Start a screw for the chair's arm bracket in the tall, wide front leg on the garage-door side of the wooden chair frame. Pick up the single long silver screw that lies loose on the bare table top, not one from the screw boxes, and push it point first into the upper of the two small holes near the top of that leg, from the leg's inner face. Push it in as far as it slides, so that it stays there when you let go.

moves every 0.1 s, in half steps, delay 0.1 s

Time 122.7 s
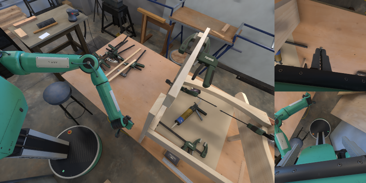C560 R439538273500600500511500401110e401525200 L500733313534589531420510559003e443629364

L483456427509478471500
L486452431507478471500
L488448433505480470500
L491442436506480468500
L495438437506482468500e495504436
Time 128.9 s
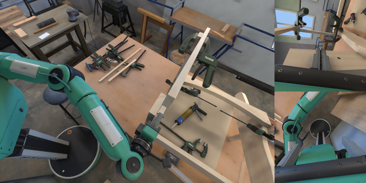C560 R439538272500600500511500401110e401525199 L532620289556523580487597481003e440597316

hold
L492498504500498500500
hold
hold
L495498503500500500530
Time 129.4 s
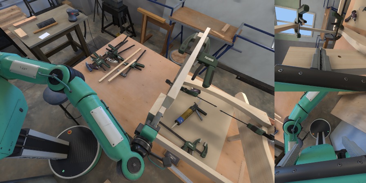C560 R440538272500600500511500401110e401525199 L531620290553523581487597481003e439598315

hold
hold
L495498503
L497498501498502499500
L507502498498508499500
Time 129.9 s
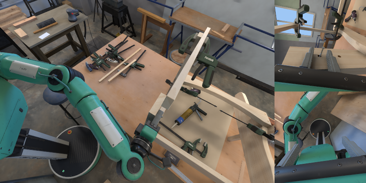C560 R439538272500600500511500401110e401525199 L531620290553523581487597482033e439598315

L517504493499512497500
L520506490499514497500
L520506490499516497500
L517504493499514497500
L512502495499510497500
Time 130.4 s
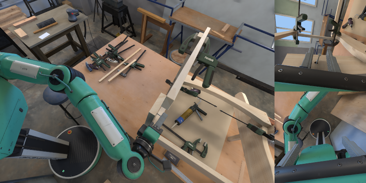C560 R439538272500600500511500401110e401525200 L536622287562523575486597482033e440598316

L504500499499506497500
hold
hold
L495498503500500500467
hold
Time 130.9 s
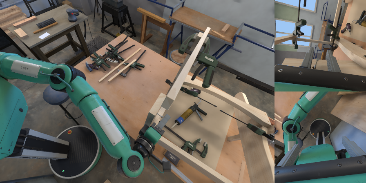C560 R439538272500600500511500401110e401525200 L538622286566523572487597482033e440598317

hold
hold
hold
hold
L494496506
L493492510500496500500
